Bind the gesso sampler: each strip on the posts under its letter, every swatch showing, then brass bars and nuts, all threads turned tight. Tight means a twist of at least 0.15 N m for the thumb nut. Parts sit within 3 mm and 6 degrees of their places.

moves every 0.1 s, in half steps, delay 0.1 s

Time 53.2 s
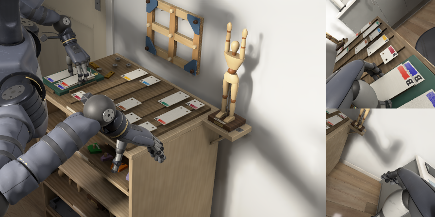C532 R489714530500600500584500554096t515488623i521606624m504606625r487607622l472604602e414693465 L422767735500600500432500574052t515487624i524420626m506420625r490457556l478458551e347679727

L500498500t500502500i500498500m500498500
Lt500503500i500496500m500496500
Li500497500
Lm500499500r500501502l500501501
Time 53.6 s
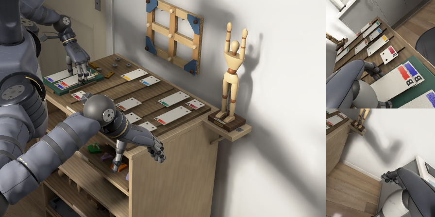C532 R489714530500600500584500554096t515488623i521606624m504606625r487607622l472604602e414693465 L422766735500600500432500574058t515490624i524417626m506417625r490457556l478458551e347679727

L500498500r500504504l501502505
L500480500r500501505l500501503
L501458498r500501503l501502503
L517442489t500499500r500499504l501502503
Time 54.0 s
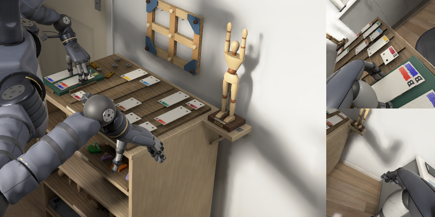C532 R489714530500600500584500554096t515488623i521606624m504606625r487607622l472604602e414693465 L423763735500600500432500574060t515491625i524416626m506416625r490459560l478460555e345678726

L539436476
L564456462r500500503l500500502
L583482450
L592498446r500500502l500500501
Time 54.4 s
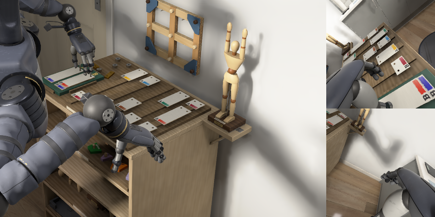C532 R489714529500600500584500554096t515488623i521606624m504606625r487607622l472604602e414693465 L433752728500600500432500574059t515490625i524416626m506416625r490459564l479462558e350678729

L592502446r500501502l500500501
L592504446l500500501
L592504444
L590504444
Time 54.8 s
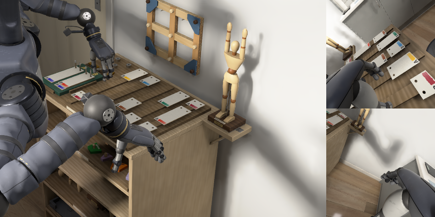C532 R489714530500600500584500554096t515488623i521606624m504606625r487607622l472604602e414693465 L453753716499600500432500574059t515490625i524416626m506416625r490460566l478461559e366684736

L590504444
L592506446
L592504446
L591504446e597528503
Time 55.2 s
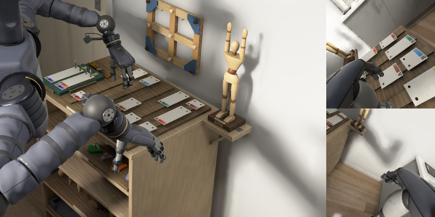C532 R489714530500600500584500554096t515488623i521606624m504606625r487607622l472604602e414693465 L473754704499600500432500574059t515490625i524416626m506416625r490460566l478461559e386692740

L591504446e599522496
L591504446
L590504444499502498500
L592504444
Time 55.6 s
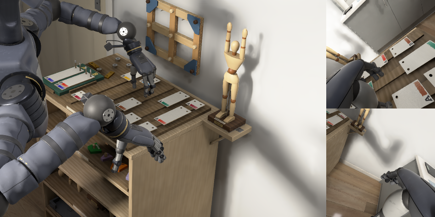C532 R489714530500600500584500554096t515488623i521606624m504606625r487607622l472604602e413693465 L493755692499600500433500574059t515490625i524416626m506416625r490460566l478461559e408697737

L591506446
L587516447502500499500
L580528452e586518458
L555538467e556514469
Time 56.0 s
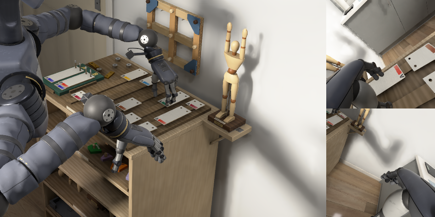C532 R489714530500600500584500554096t515488623i521606624m504606625r487607622l472604602e413693465 L513758680499600500433500574059t515490625i524416626m506416625r490460566l478461559e428702729

L528542483
L509530495i500501500
hold
hold
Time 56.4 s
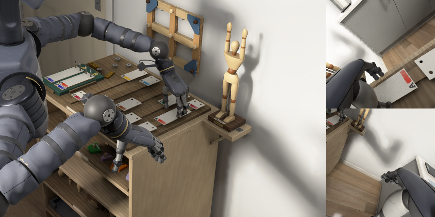C532 R489714530500600500584500554096t515488623i521606624m504606625r487607622l472604602e414693465 L519765677500600500433500574059t515490625i524416626m506416625r490460566l478461559e433704726

hold
L501510502t500501500i500499500m500499500
L501520504
L501524504
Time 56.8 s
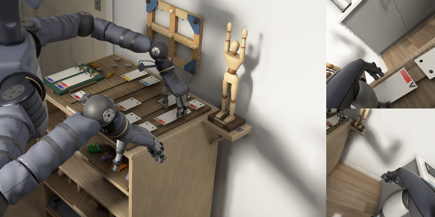C532 R489714530500600500584500554096t515488623i521606624m504606625r487607622l472604602e414693465 L519766677500600500433500574059t515490625i524416626m506416625r490460566l478461559e432705726

L501520502
L500514500
L500508500
L500504500
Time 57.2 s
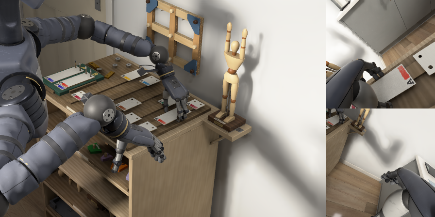C532 R489714530500600500584500554096t515488623i521606624m504606625r487607622l472604602e414693465 L519770677500600500433500574060t515491625i524416626m506416625r490460566l478461559e433707725

hold
hold
Lt500495500i500504500m500505500
hold
Li500505500m500505500
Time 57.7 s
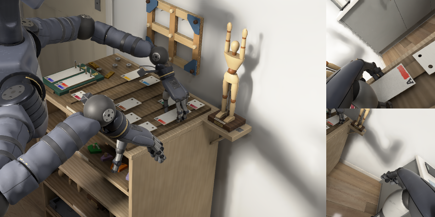C532 R489714530500600500584500554096t515488623i521606624m504606625r487607622l472604602e414693465 L519771677500600500433500574055t515488625i524418626m506419625r490460566l478461559e433707725

Lt500501500i500505500m501500500
Li499500500
Lt501495500i499501500m500502500r500500499
Lt501488499i499503499m500505499r500500497l501499498
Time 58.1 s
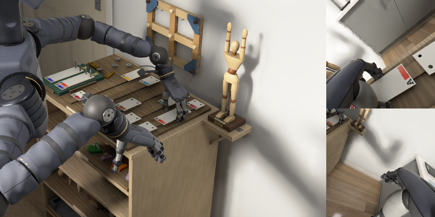C532 R489714530500600500584500554096t515488623i521606624m504606625r487607622l472604602e414693465 L519770677500600500433500574055t515489625i524419626m507419625r490460566l478461559e433707725

Lt501486498i500506499m500507498l501499497
Lr500500497
Lt500487499i500508500m499508499r500500497l501500498
Lr500500497l500500498
Lr500500497l500500498
